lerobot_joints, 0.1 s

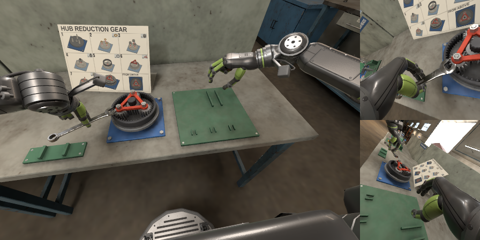R joints 91 66 -88 93 137 -49 -56, 518 -223 163, 17 37 -91, 38 83 41, 45, tips 15 17 125, 24 77 125, 7 77 125, -10 40 66, -21 39 59. L joints 123 52 -123 126 66 -82 105, 451 250 110, -1 0 -100, -86 -51 0, 13, tips 15 -32 124, 24 -60 126, 6 -61 125, -10 -43 56, -22 -42 51. Torso joints 350. Base. Head -9 50. Camera 98 -12 485, 63 -10 -77, -16 -99 0
{"right_j1.pos": 91.3, "right_j2.pos": 66.1, "right_j3.pos": -87.8, "right_j4.pos": 92.5, "right_j5.pos": 137.4, "right_j6.pos": -49.4, "right_j7.pos": -56.1, "right_grip.pos": 47, "right_thumb_x.pos": 14.9, "right_thumb_y.pos": 16.8, "right_thumb_z.pos": 124.6, "right_index_x.pos": 23.7, "right_index_y.pos": 76.6, "right_index_z.pos": 125.4, "right_middle_x.pos": 6.7, "right_middle_y.pos": 77.2, "right_middle_z.pos": 125.2, "right_ring_x.pos": -9.8, "right_ring_y.pos": 40.1, "right_ring_z.pos": 65.7, "right_little_x.pos": -21.2, "right_little_y.pos": 38.9, "right_little_z.pos": 59.4, "left_j1.pos": 122.9, "left_j2.pos": 52.2, "left_j3.pos": -123.1, "left_j4.pos": 125.9, "left_j5.pos": 65.7, "left_j6.pos": -81.6, "left_j7.pos": 104.9, "left_grip.pos": 14, "left_thumb_x.pos": 14.8, "left_thumb_y.pos": -32.5, "left_thumb_z.pos": 123.9, "left_index_x.pos": 24.0, "left_index_y.pos": -60.0, "left_index_z.pos": 125.6, "left_middle_x.pos": 6.4, "left_middle_y.pos": -61.2, "left_middle_z.pos": 125.2, "left_ring_x.pos": -10.0, "left_ring_y.pos": -43.1, "left_ring_z.pos": 55.6, "left_little_x.pos": -22.1, "left_little_y.pos": -42.0, "left_little_z.pos": 50.8, "t1.pos": 350.5, "forward.pos": 0.0, "left.pos": 0.0, "turn_left.pos": 0.0, "pan.pos": -9.0, "tilt.pos": 50.1}

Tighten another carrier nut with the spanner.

{"right_j1.pos": 91.3, "right_j2.pos": 66.1, "right_j3.pos": -87.8, "right_j4.pos": 92.5, "right_j5.pos": 137.4, "right_j6.pos": -49.4, "right_j7.pos": -56.1, "right_grip.pos": 47, "right_thumb_x.pos": 15.5, "right_thumb_y.pos": 16.5, "right_thumb_z.pos": 124.6, "right_index_x.pos": 23.9, "right_index_y.pos": 77.2, "right_index_z.pos": 125.6, "right_middle_x.pos": 6.7, "right_middle_y.pos": 77.2, "right_middle_z.pos": 125.2, "right_ring_x.pos": -9.9, "right_ring_y.pos": 40.2, "right_ring_z.pos": 65.1, "right_little_x.pos": -20.9, "right_little_y.pos": 38.9, "right_little_z.pos": 59.4, "left_j1.pos": 123.0, "left_j2.pos": 52.2, "left_j3.pos": -123.0, "left_j4.pos": 125.8, "left_j5.pos": 65.8, "left_j6.pos": -81.7, "left_j7.pos": 104.9, "left_grip.pos": 0, "left_thumb_x.pos": 16.4, "left_thumb_y.pos": -46.3, "left_thumb_z.pos": 119.3, "left_index_x.pos": 22.4, "left_index_y.pos": -51.9, "left_index_z.pos": 122.6, "left_middle_x.pos": 6.0, "left_middle_y.pos": -54.5, "left_middle_z.pos": 122.4, "left_ring_x.pos": -10.2, "left_ring_y.pos": -43.3, "left_ring_z.pos": 55.3, "left_little_x.pos": -21.5, "left_little_y.pos": -41.6, "left_little_z.pos": 50.8, "t1.pos": 350.5, "forward.pos": 0.1, "left.pos": 0.2, "turn_left.pos": 0.0, "pan.pos": -9.0, "tilt.pos": 50.1}
